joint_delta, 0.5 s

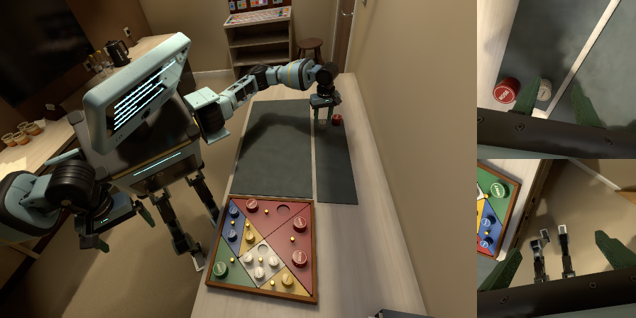R joints 154 35 -89 109 122 -99 78, 413 -128 274, 0 0 -100, 0 -100 0, 110. L joints 127 118 -84 94 90 -100 -50, 217 706 101, 1 -1 -100, -45 -89 1, 47. Torso joints 332. Base. Camera 829 62 767, -67 23 -70, 48 86 -17

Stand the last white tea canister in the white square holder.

R504499502497502496500500 L496521466440488542423500 T497 B500500500
